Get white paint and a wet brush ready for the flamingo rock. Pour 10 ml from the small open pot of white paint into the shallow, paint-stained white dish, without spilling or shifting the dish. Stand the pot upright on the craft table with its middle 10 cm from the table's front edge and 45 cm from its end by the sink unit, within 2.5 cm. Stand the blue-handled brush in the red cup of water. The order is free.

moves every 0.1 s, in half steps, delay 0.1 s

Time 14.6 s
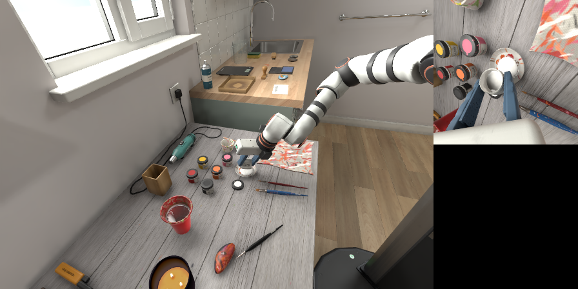C537 R526636398463591519591531529042e603557410

R501498502504490500500
R500500500504492500500
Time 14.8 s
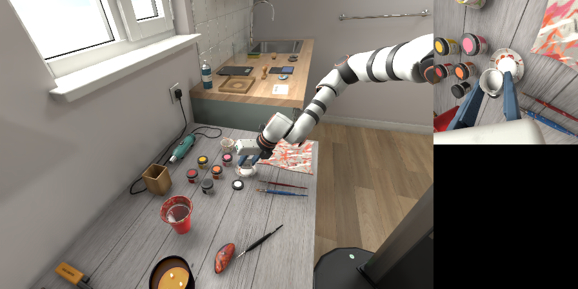C537 R526636399462590519589530533042e602555411

R502500499504494500500
R502498499
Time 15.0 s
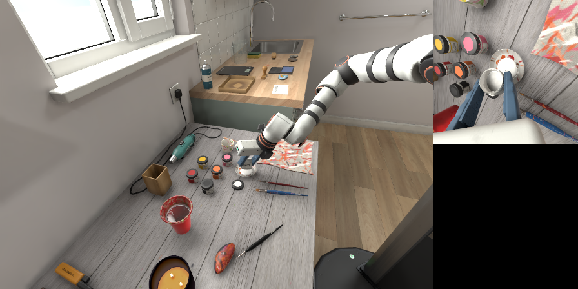C537 R526636399462590520589530536042e603556410

hold
hold
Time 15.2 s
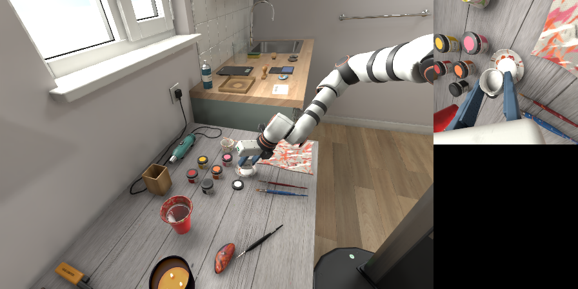C537 R526636399462590520588530536042e603555411

hold
R500498500500496500500
